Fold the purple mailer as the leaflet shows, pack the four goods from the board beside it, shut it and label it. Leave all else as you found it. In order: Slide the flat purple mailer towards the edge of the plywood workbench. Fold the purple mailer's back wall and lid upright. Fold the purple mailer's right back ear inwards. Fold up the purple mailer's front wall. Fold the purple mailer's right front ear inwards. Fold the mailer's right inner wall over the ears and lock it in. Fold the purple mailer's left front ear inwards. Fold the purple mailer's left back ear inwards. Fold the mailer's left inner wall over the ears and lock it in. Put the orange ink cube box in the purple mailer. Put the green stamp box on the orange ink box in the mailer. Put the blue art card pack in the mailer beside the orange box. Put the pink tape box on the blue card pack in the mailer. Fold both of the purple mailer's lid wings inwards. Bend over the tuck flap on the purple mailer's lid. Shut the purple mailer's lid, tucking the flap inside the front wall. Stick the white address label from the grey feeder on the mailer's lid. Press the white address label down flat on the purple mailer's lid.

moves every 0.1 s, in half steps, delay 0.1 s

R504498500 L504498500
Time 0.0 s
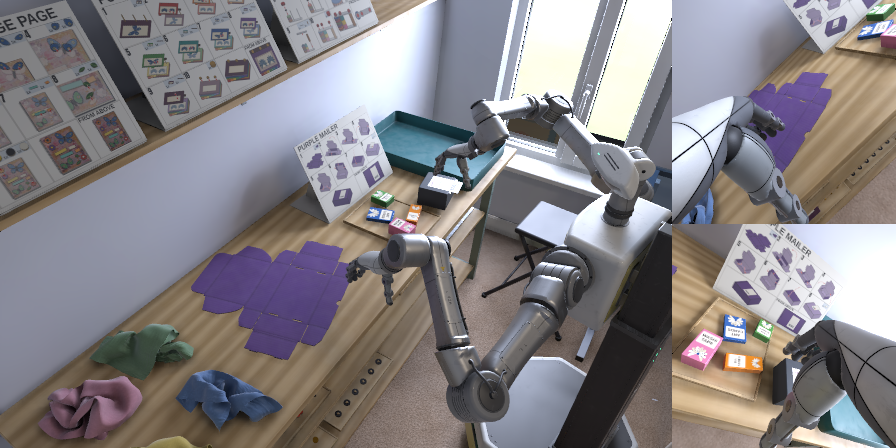C538 R596740613500600500432500573104t509490633i525612635m507613635r489613631e682696649 L525745493500600500568500427104t509510633i525388635m507387635r489387631e575743409

R504494500 L504494500
R502486500e498490500 L502486500e500486500
R502474500e496476500 L502472500e500474500
R502462498e496464500 L504460500e500460500
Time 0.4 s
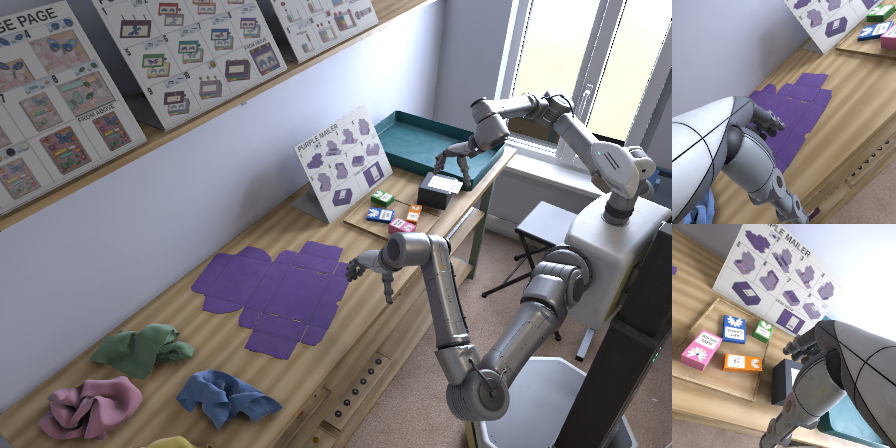C538 R596737613500600500432500573104t509490633i525612635m507613635r489613631e682694649 L525742493501600500568500427104t509510633i525388635m507387635r489387631e575741409

R504452498e498456498 L504450498e498454502
R504444500e498454498 L504444498e496450502
R504444500e498454498 L502446500e496450502
R502452500e498456500 L502450500e498452502
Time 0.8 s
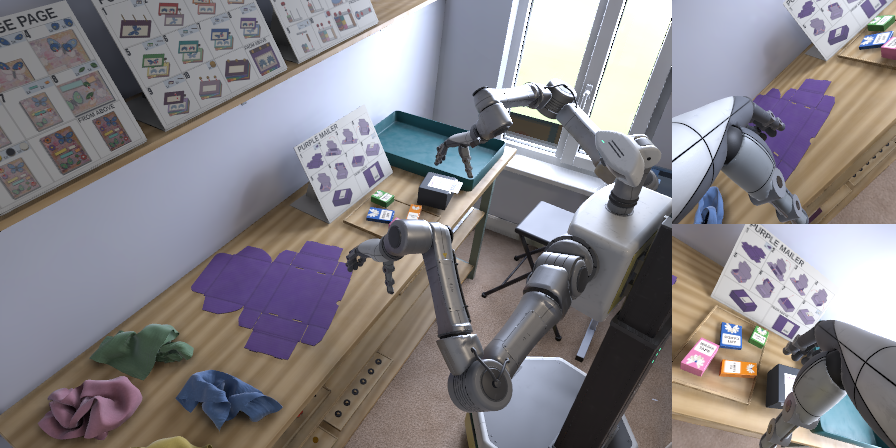C538 R597727613500600500432500573104t509490633i525612635m507613635r489613631e682684649 L525732493501600500568500427104t509510633i525388635m507387635r489387631e575731410

R502456500e498456500 L502454500e500454500
R502454500e498456500 L504454500e500454500
R504454500e498458500 L504454500e500454500
R504454500e498458500 L504452500e498454502
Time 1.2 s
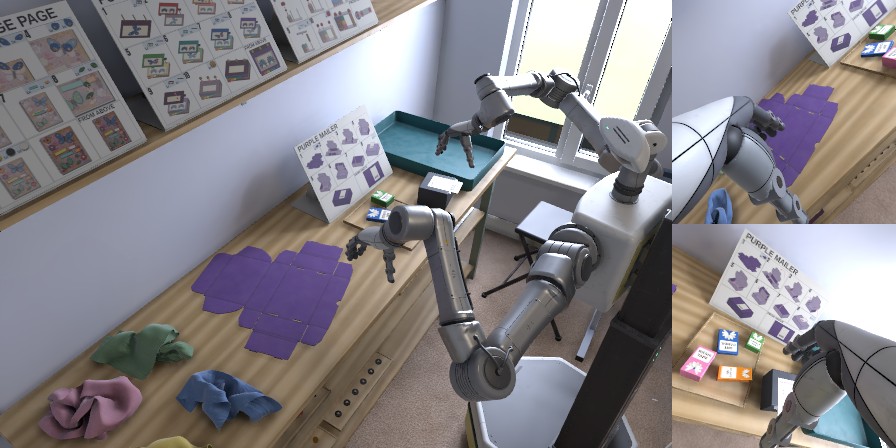C538 R596719613500600500432500573104t509490633i525612635m507613635r489613631e682677649 L525724493501600500568500427104t509510633i525388635m507387635r489387631e575724410

R504454500e498458500 L502452500e498454502
R504454500e498458500 L502454500e500454500
R504456500e498458500 L504454498e500456500
R504456500e498458500 L504454498e500456500
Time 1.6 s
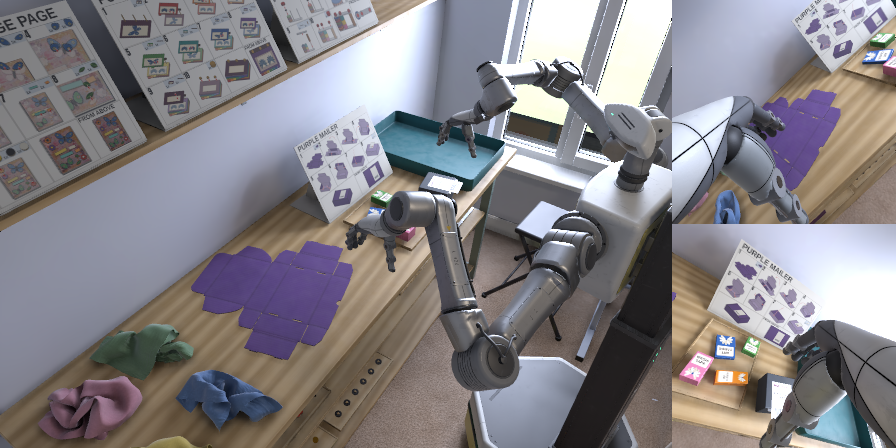C538 R596709613500600500432500573104t509490633i525612635m507613635r489613631e682666649 L525713493501600500568500427104t509510633i525388635m507387635r489387631e575713410

R502456498e496458500 L504454500e500456500
R502454498e496456500 L502454500e500452500
R502454500e496456500 L504454500e500452500
R504460500e498460502 L504460500e502458498
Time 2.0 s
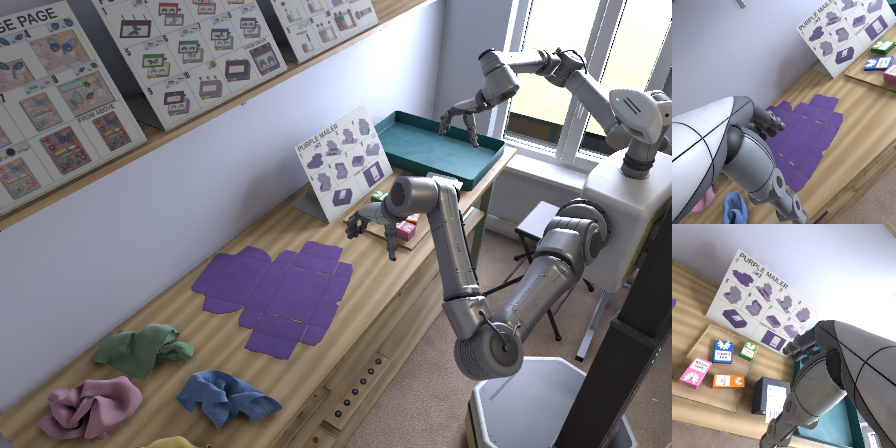C538 R596701613500600500432500573104t509490633i525612635m507613635r489613631e682659649 L525705493501600500568500427104t509510633i525388635m507387635r489387631e575706410

R504472500e498470502 L504470500e502468498
R504486500
hold
hold
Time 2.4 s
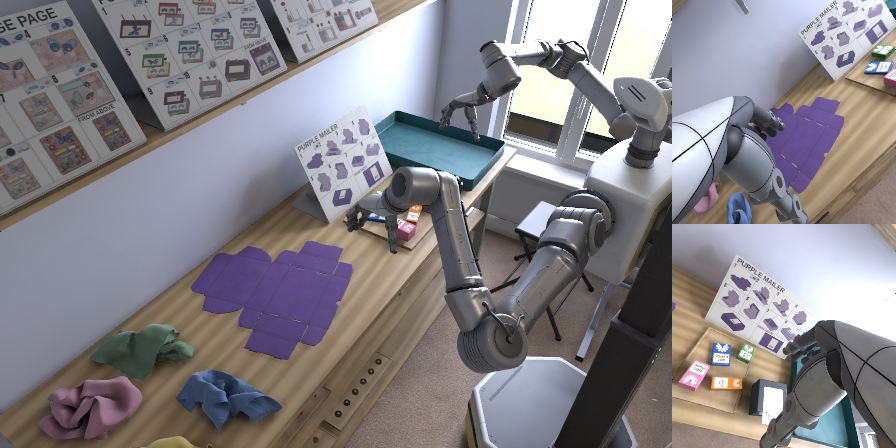C538 R597696613500600500432500573104t509490633i525612635m507613635r489613631e682653649 L525701493501600500568500427104t509510633i525388635m507387635r489387631e575700409

hold
R504496498
hold
B500502501
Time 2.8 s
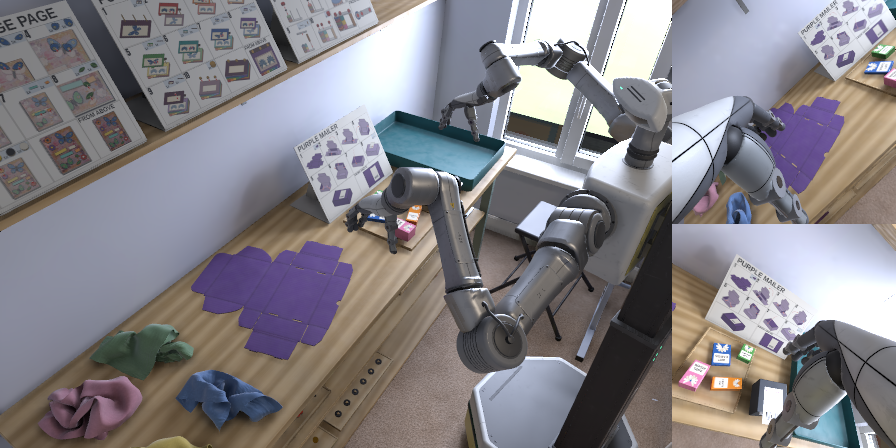C538 R596696613500600500432500573104t509490633i525612635m507613635r489613631e682653649 L525701493501600500568500427104t509510633i525388635m507387635r489387631e575700409

B500508502
L502496498 B500517504
B500525506
B500532509
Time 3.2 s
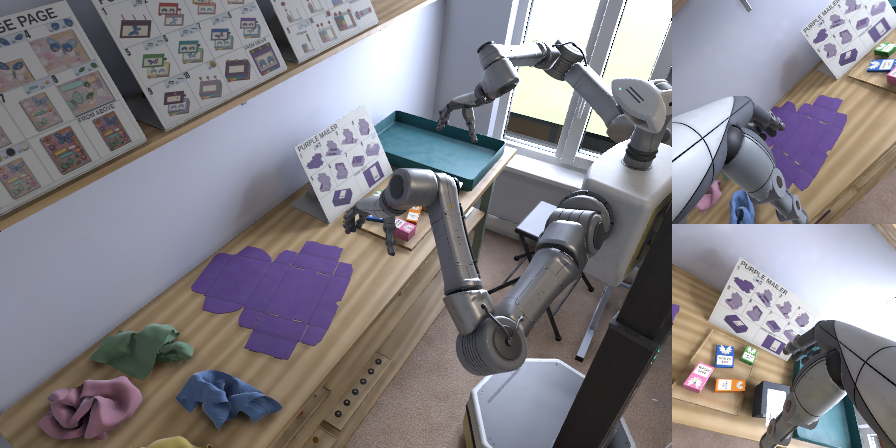C538 R592696608500600500431500573104t509490633i525612635m507613635r489613631e676653645 L521700488500600500569500427104t509510633i525388635m507387635r489387631e572700404

B500540511
B500547513
B500552514
B500556515
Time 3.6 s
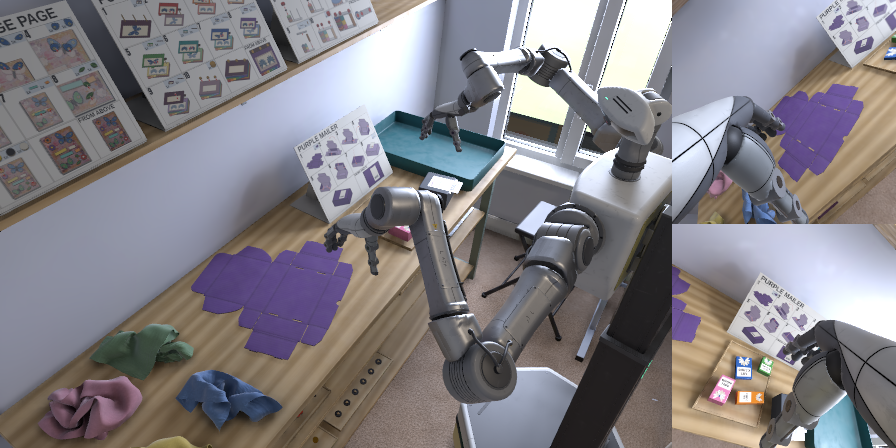C538 R577696594500600500429500571104t509490633i525612635m507613635r489613631e663653635 L510701472500600500571500429104t509510633i525388635m507387635r489387631e565700392

B500561516
L504498500 B499565517
B499566518
B499567518
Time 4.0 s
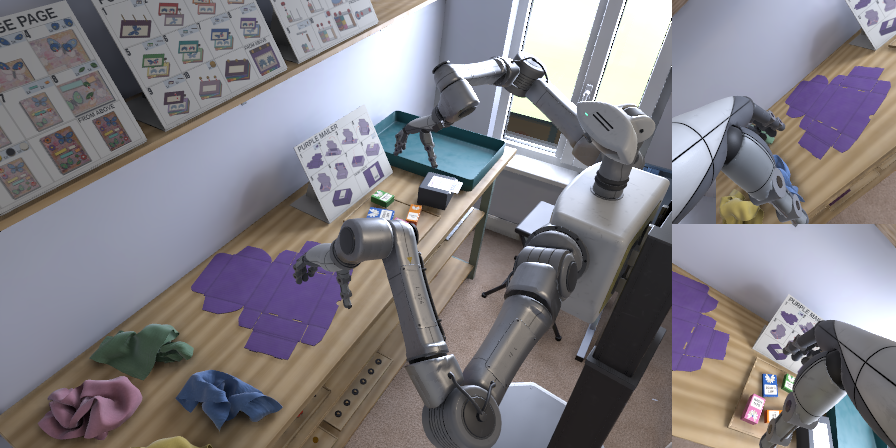C538 R555696571500600500426500567104t509490633i525612635m507613635r489613631e640653617 L494701446501600500574500433104t509510633i525388635m507387635r489387631e553700370

B500567518
B500567518
B500565518
B499562517
